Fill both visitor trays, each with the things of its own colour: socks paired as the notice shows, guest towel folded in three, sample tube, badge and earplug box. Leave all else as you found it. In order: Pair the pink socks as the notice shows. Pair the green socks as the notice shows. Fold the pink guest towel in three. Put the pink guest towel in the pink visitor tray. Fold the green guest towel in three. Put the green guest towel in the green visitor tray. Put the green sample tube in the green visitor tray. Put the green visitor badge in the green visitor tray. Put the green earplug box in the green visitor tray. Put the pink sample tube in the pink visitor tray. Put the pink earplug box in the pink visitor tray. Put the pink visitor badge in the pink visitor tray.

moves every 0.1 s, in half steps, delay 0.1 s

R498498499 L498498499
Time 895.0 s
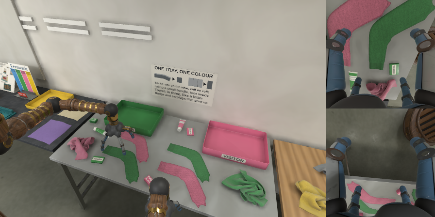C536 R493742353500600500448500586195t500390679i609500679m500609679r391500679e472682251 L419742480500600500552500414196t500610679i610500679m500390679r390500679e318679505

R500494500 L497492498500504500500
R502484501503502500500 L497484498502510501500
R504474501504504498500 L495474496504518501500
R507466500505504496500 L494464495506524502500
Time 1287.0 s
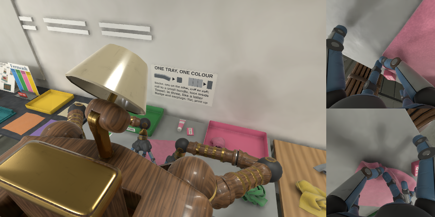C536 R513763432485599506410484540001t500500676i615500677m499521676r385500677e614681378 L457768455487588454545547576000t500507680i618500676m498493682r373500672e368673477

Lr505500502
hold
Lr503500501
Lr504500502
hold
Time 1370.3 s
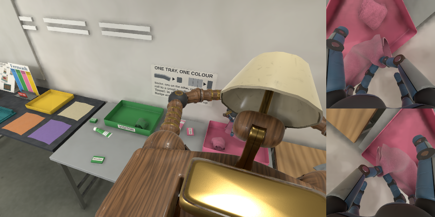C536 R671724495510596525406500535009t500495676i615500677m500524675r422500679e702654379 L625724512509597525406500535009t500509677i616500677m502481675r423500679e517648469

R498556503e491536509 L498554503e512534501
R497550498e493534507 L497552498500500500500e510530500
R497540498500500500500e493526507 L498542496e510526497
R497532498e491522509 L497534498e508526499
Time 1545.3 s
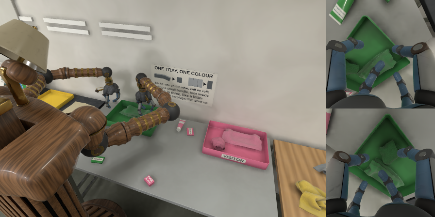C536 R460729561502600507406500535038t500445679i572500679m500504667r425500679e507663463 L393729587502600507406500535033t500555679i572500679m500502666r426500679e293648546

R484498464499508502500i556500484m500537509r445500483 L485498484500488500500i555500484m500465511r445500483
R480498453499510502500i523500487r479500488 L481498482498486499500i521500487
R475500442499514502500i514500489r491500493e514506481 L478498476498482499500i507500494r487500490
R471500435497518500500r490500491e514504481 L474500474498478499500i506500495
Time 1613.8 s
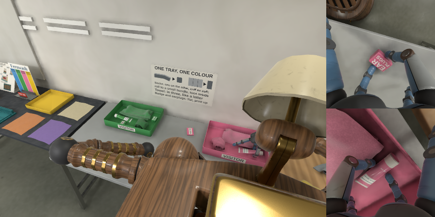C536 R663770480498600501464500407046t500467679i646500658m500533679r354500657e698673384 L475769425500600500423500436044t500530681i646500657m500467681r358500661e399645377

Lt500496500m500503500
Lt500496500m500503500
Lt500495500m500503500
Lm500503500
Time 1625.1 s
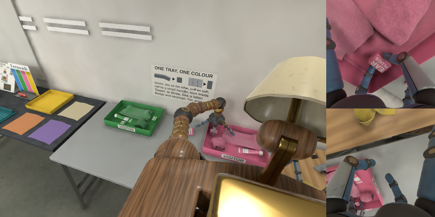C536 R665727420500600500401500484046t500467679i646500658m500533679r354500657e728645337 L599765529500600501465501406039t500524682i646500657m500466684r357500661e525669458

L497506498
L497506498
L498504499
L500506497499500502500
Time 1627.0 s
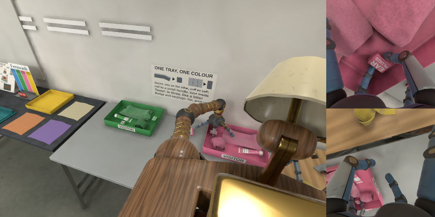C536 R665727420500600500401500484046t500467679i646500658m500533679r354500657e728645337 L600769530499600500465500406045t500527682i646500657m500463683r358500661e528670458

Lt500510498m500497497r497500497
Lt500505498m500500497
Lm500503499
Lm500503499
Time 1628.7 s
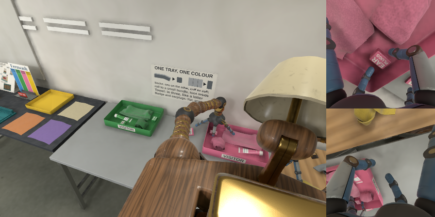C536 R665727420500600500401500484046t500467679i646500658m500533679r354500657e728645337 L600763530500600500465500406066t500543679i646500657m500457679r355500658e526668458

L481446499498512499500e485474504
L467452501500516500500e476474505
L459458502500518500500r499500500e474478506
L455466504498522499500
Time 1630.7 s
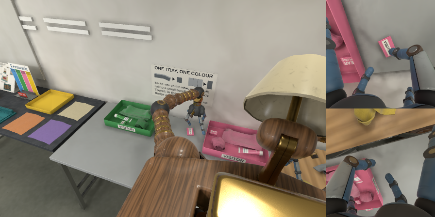C536 R665727420500600500401500484046t500467679i646500658m500533679r354500657e728644337 L560749538501600500403501475068t500544679i646500657m500456679r356500659e492658460

L478536504500528500500
L482538502500524500500
L484534501502520501500
L490528500502516501500
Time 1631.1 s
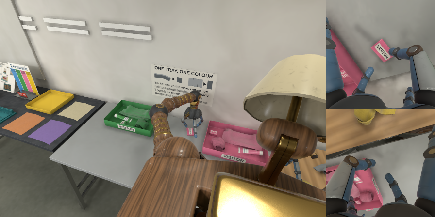C536 R665727420500600500401500484046t500467679i646500658m500533679r354500657e728644337 L555757539501600499400501496068t500544679i646500657m500456679r356500659e490664459

L493518500500510500500
L496508499500504500500
hold
hold
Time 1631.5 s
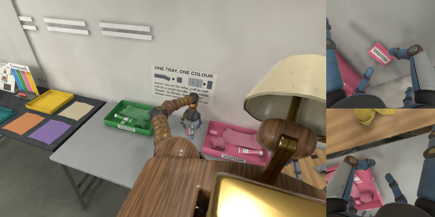C536 R665727420500600500401500484046t500467679i646500658m500533679r354500657e728644337 L553762539501600499400501505068t500544679i646500657m500456679r356500659e491667459

hold
hold
L498508496
L498518496
L500522497502502501500
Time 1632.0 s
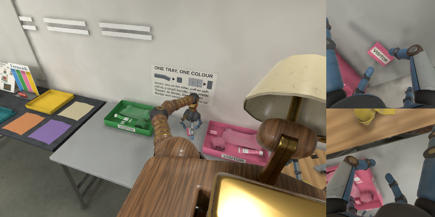C536 R665727420500600500401500484046t500467679i646500658m500533679r354500657e728644337 L553763539500600499400500504068t500544679i646500657m500456679r356500659e491667459

L501520498
L500520497
L497518498
L498512499
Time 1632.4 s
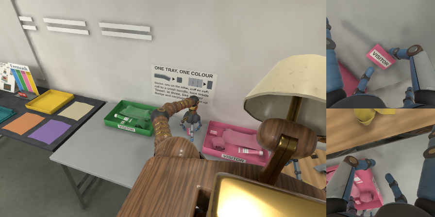C536 R665727420500600500401500484046t500467679i646500658m500533679r354500657e728644337 L554768539500600500400500505068t500544679i646500657m500456679r356500659e492670458

hold
hold
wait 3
L497500498
L497502498
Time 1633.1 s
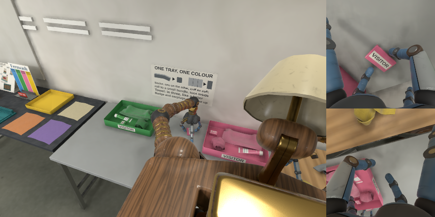C536 R665727420500600500401500484046t500467679i646500658m500533679r354500657e728644337 L553770539500600500400500505068t500544679i646500657m500456679r356500659e492671458

L500502497
L500502497
L500504497
L498504499501500498500
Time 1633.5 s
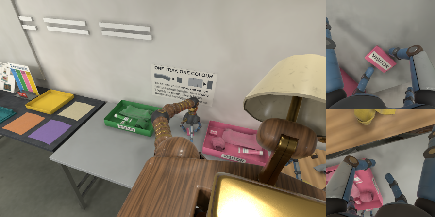C536 R665727420500600500401500484046t500467679i646500658m500533679r354500657e728644337 L553771539500600500400500505068t500544679i646500657m500456679r356500659e493672458

hold
hold
hold
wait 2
L501498496
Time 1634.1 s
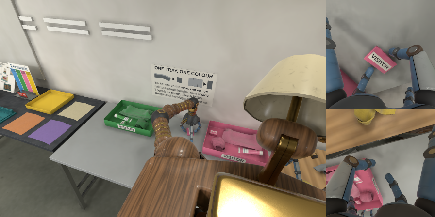C536 R665727420500600500401500484046t500467679i646500658m500533679r354500657e728644337 L553772539500600500400500505068t500544679i646500657m500456679r356500659e492673458

hold
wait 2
Lt500494500m500506500
Lt500488500m500511500
Lt500488500m500512500
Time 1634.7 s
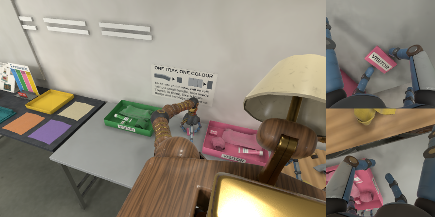C536 R665727420500600500401500484046t500467679i646500658m500533679r354500657e728644337 L553772539500600500400500505066t500543679i646500657m500457679r356500659e492673458

Lt500489500m500512500
Lt500498498i498500501m500504498r499500499
Lt500495496i495500504m500509495r502500502
Lt500493495i493500506m500512493r507500505
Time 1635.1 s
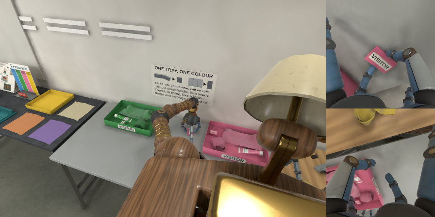C536 R665727420500600500401500484046t500467679i646500658m500533679r354500657e728644337 L553771539500600501400500505051t500534680i646500658m500464681r356500659e492672458

L498498499i492500506r509500507
Lt500491496i492500506m500512495r509500507
Lt500491497i492500506r505500504
Li492500505
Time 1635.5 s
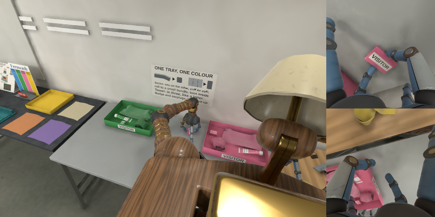C536 R665727420500600500401500484046t500467679i646500658m500533679r354500657e728644337 L553772539500600500400500505050t500535679i637500665m500465678r368500669e492673458

Li492500505r501500501
Li492500505
Li492500505
Li491500505
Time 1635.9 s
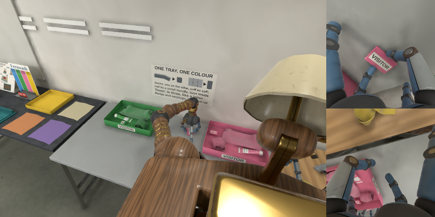C536 R665727420500600500401500484046t500467679i646500658m500533679r354500657e728644337 L553772539500600500400500505050t500535679i628500670m500465678r370500671e492673458

Li491500504
hold
Li495500502
hold
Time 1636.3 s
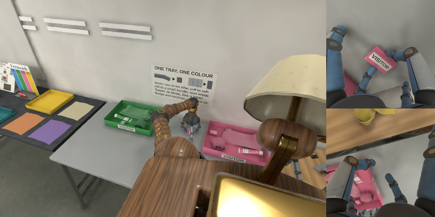C536 R665727420500600500401500484046t500467679i646500658m500533679r354500657e728644337 L553772539500600500400500505050t500535679i617500676m500465678r372500672e492673458

hold
hold
hold
Lt500491496
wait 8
R499498494 L500486497
R500496490500502500500 L500474497
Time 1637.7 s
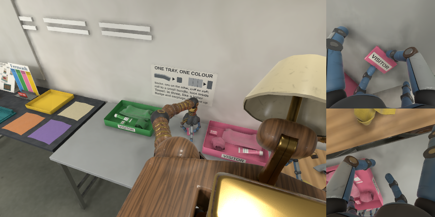C536 R665727420500600500401500484046t500467679i646500658m500533679r354500657e728644337 L553771539500600500400500505050t500534679i615500677m500465678r372500672e492673458

R502494484500506500500 L498464496e509480509
R501494478500508500500 L499456494499502502500
R503492472500510500500 L505444494
R502492467500510500500 L510438490498502499500
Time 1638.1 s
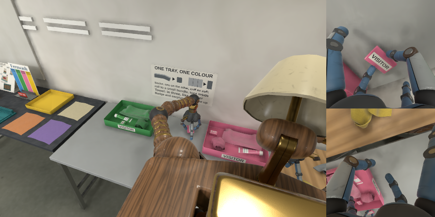C536 R665726417500600500401500488046t500467679i646500658m500533679r354500657e728644334 L553763539500600500400500506050t500534679i615500677m500465678r372500672e490668459

R501492464498512499500 L520436480498504499500
R501492461498512499500 L530440472500506500500e506468505
R501492464499512502500 L537456470e514472505
R502492467499512502500 L539470469500504500500
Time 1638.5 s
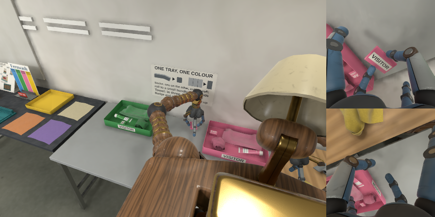C536 R666724409500600500400500497046t500467679i646500658m500533679r354500657e730643328 L559750535500600501400500509050t500534679i615500677m500465678r372500672e488660459

R499492470500510500500 L542484466498506499500
R500492473500506500500e501492486 L541490468498506499500
R499494474500506500500e502490484 L540496465500504500500
R500494476500506500500 L543496464500504500500
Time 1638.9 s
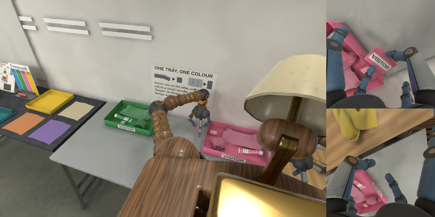C536 R666723403500600500400500504046t500467679i646500658m500533679r354500657e731641322 L568747528500600500401500513050t500534679i615500677m500465678r372500672e490658459

R500494476500506500500 L545494461500506500500
R499494477499506502500 L548494461500506500500e529498504
R501494478497506500500 L548496461500504500500e528498503
R501494478498506499500 L549496459501504498500e525500503
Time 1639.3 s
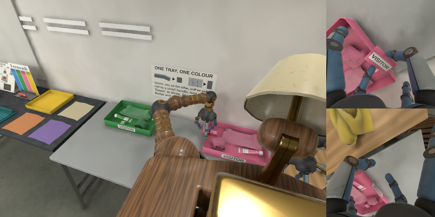C536 R666722398499600500400499509046t500467679i646500658m500533679r354500657e731640317 L579746519500600501401500517050t500534679i615500677m500465678r372500672e493657460

R500494480500506500500 L550496457500506497500e529502504
R500492480500506500500 L550494457498506499500
R500496480500506500500 L550496457500504500500
R500498480500506500500 L553498457501504498500
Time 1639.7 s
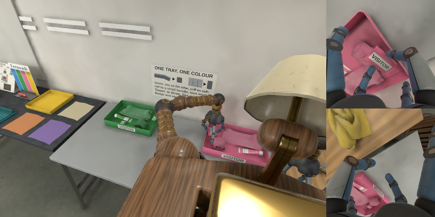C536 R667721394500600500401500514046t500467679i646500658m500533679r354500657e731639313 L590745510500600501402500520050t500534679i615500677m500465678r372500672e498656461

R498494482500508500500 L553496457501506498500e538500503
R498494482500508500500 L554498455500506500500e542498500
R500494483500506500500 L554498455500504500500e544502500
R499494484500506500500 L554496455501506498500e546502501
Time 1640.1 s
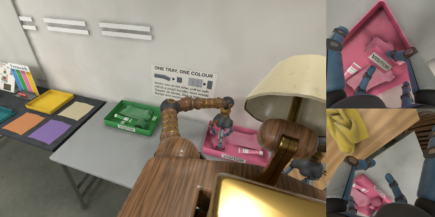C536 R667720390500600500402500519046t500467679i646500658m500533679r354500657e732639309 L603745501501600502403500524050t500534679i615500677m500465678r372500672e506656461

R497496483498506499500 L552498456
R497494483498506499500 L553496457501504498500
R497494483500506500500 L553496457500506500500
R498496482500506500500 L552498456500506500500e552502496
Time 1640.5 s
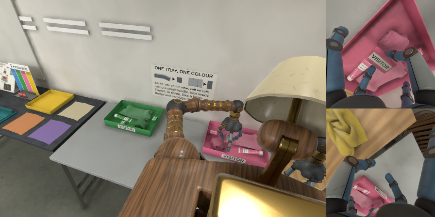C536 R667719386500600500403500524046t500467679i646500658m500533679r354500657e731638306 L615745491501600502404500528050t500534679i615500677m500465678r372500672e514656461

R498496482500506500500 L552498459501504498500e548498495
R497496483500506500500 L550498457501504498500
R496496485500506500500 L549500459500506500500
R496496485500506500500 L551500460
